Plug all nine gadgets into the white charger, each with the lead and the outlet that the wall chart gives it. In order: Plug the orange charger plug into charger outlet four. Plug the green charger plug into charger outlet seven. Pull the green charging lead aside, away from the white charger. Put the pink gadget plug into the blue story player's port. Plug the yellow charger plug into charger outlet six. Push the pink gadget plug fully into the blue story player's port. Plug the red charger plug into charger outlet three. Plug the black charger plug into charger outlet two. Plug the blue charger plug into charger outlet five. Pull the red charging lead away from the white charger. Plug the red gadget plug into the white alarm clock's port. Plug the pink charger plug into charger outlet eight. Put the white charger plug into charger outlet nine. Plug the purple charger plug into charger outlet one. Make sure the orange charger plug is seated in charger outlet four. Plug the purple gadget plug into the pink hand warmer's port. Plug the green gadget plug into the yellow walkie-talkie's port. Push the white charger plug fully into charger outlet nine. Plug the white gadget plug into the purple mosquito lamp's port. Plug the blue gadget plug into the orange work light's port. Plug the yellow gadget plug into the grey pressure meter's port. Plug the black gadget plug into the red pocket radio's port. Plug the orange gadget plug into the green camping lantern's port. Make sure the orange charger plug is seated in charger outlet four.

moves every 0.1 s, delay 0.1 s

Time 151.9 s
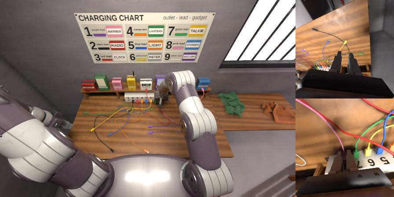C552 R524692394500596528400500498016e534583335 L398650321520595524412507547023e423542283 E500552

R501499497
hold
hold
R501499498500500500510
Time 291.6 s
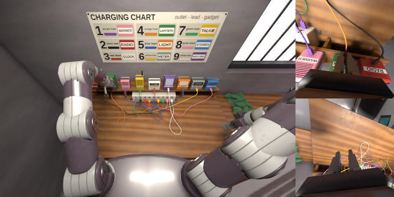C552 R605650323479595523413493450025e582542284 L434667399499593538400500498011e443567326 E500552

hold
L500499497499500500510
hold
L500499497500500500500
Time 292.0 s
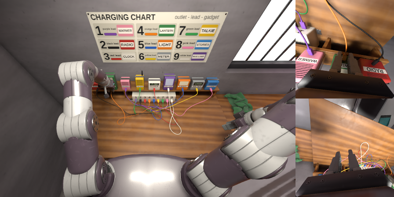C552 R605650323479595523413493450025e581542284 L434667399499593537400500498021e443567327 E500552

hold
hold
L499499500
hold
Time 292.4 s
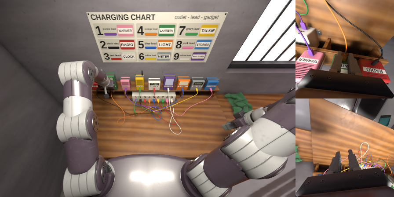C552 R605650323479595523413493450025e581542284 L434667399499593537400500498021e443567327 E500552

hold
L499495496
L500491493
L505486488
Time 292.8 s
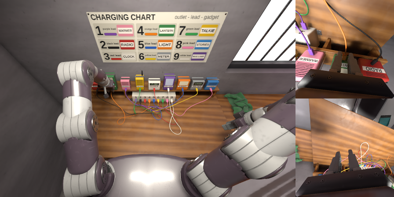C552 R605650323479595523413493450025e581542284 L434665398499593537400500498021e443566325 E500552

L512482482501500500503
L524482478502500500500
L534484476502501499503
L541488479502501499500
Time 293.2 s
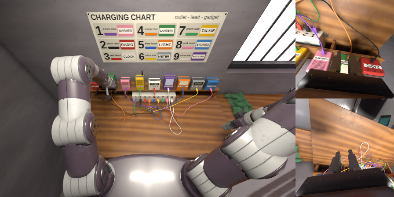C552 R605650323479595523413493450025e581542284 L444658389500592540400500499026e449556318 E500552

L545493483503500500500
L549496487504500499500
L551499491504501499500
L552501492503501499500
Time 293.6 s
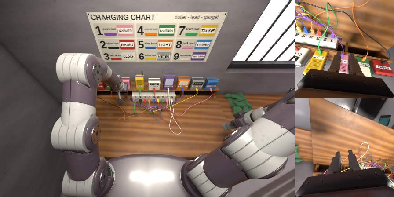C552 R605650323479595523413493450025e581542284 L465656384499589545400499499026e460552313 E500552

L552503491503500499500
L551507492504500499500
L547512495504500499500
L542518499503500499500e523521502
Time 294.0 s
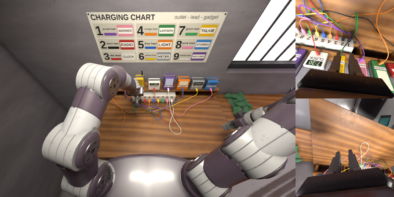C552 R605650323479595523413493450025e581542285 L487659382499586551400500499026e471560308 E500552

Re500499500 L537524502502500499500e523525506
L528529504
L518531506501500499500
L511530507
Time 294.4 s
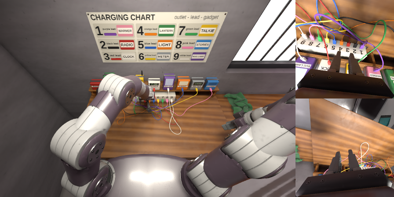C552 R605650323479595523413493450025e581542284 L500672385499585552400500499026e479572312 E500552

L506528508
L503525508
L502521507
L501514506
